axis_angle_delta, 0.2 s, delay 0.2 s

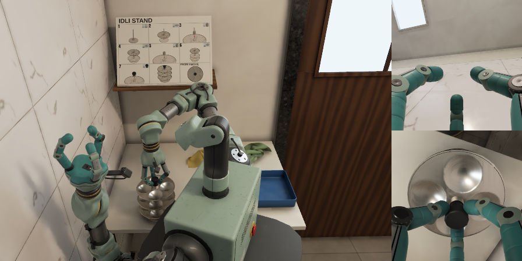R 353 -233 171, 0 0 -100, 98 18 0, 23, tips 0 -19 145, 17 9 146, -18 11 146. L 261 162 610, -26 14 96, 4 -99 15, 40, tips 0 28 146, 24 -14 147, -24 -14 146. Base. Camera -175 584 959, 34 -79 -51, -92 -39 -2

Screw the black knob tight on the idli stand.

right position: -0.1 0.0 -0.2; rotation: 0.00 0.00 -1.00 56.8; gripper: 0.8; thumb: 0.0 2.0 -1.1; index: -2.8 -1.4 -1.9; middle: 2.8 -1.7 -1.9
left position: 0.0 0.0 0.0; gripper: 4.0; thumb: 0.0 0.0 0.1; index: 0.0 0.0 0.0; middle: 0.0 0.0 0.0
base: 0.0 0.0 0.0
